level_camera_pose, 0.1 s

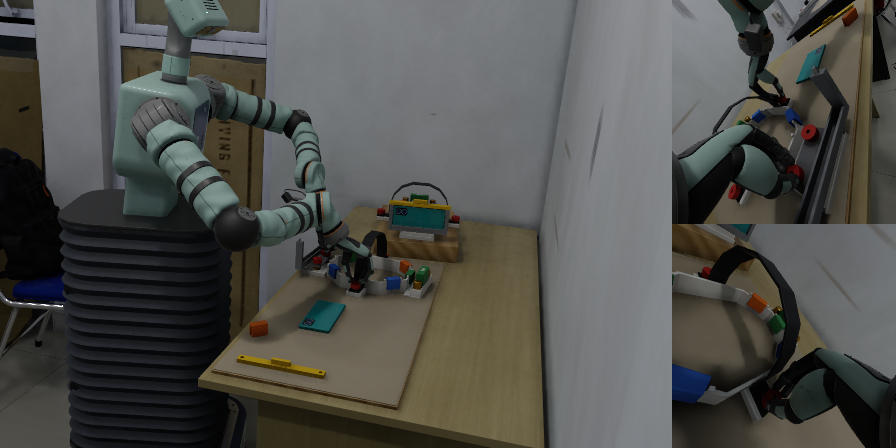R 89 632 1557, 1 100 0, 100 -1 0, 11, tips 12 27 105, 17 51 105, 3 51 105. L 10 623 1739, 0 100 0, -64 0 77, 9, tips 11 -29 104, 18 -52 106, 3 -50 103. Base. Camera 685, 2 30 95, 100 -6 0
R522658639501600500600499500011t500500500i500500500m500500500 L503656685500600500436500577009t500500500i500500500m500500500 B500500500

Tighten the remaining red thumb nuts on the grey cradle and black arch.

R522660639500600500598500479012t500501501i500501501m500501501 L503658685499600500465500594013t502503500i499500499m500496502
